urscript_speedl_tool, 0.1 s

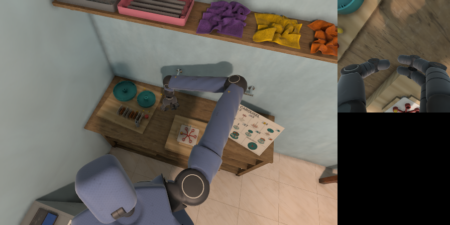R 7 1288 735, 2 100 0, 95 -2 31, 16, tips 0 -20 158, 15 18 160, -15 19 160. Base. Camera 1371, 0 88 48, 100 0 0

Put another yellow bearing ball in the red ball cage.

speedl(in_tool([0.232, -0.036, 0.027, -0.01, 0.06, 0.55]), a=5)
rq_move(228)
set_thumb([0.000, 0.000, 0.000])
set_index([0.000, 0.000, 0.000])
set_middle([0.000, 0.000, 0.000])
set_base([0.000, 0.000, 0.00])
